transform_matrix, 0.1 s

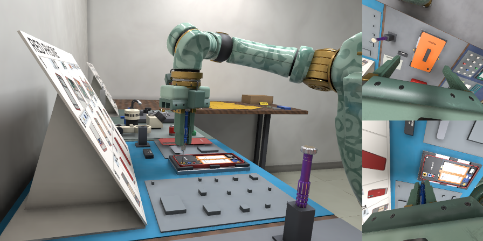R 568 -245 77, 0 0 -100, -96 -29 0, 13. L 535 225 234, 0 0 -100, 0 100 0, 110. Base. Camera 807 268 221, -40 -90 -18, -91 40 5
right matrix: 0.293 -0.956 0.004 0.568 -0.956 -0.293 0.002 -0.245 0.000 -0.005 -1.000 0.077; gripper: 0.013
left matrix: -1.000 -0.001 -0.001 0.535 -0.001 1.000 0.000 0.225 0.001 0.000 -1.000 0.234; gripper: 0.110
base: 0.000 0.000 0.000

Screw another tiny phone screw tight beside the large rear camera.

right matrix: -0.220 -0.976 -0.005 0.568 -0.976 0.220 0.003 -0.246 -0.002 0.006 -1.000 0.073; gripper: 0.000
left matrix: -1.000 -0.001 -0.001 0.535 -0.001 1.000 0.000 0.224 0.001 0.000 -1.000 0.234
